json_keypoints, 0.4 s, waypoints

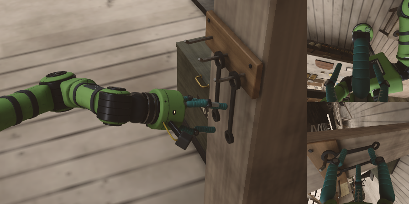R 393 -655 1291, 66 -66 -38, -58 -12 -80, 60. L 348 -25 1429, 0 0 -100, 0 -100 0, 102. Camera -316 -883 1940, 68 36 -64, 43 -90 -4
{"right": {"points": [314.4, -576.3, 1335.7, 416.2, -650.1, 1322.6, 369.9, -659.6, 1258.5]}, "left": {"points": [348.0, -25.0, 1549.3, 348.0, -86.1, 1429.3, 348.0, 35.9, 1429.3]}}

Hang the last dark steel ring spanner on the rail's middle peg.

{"right": {"points": [351.2, -614.3, 1328.2, 453.0, -688.1, 1314.9, 406.4, -697.7, 1250.9]}, "left": {"points": [348.8, -25.3, 1549.0, 348.8, -86.3, 1429.0, 348.7, 35.7, 1429.0]}}
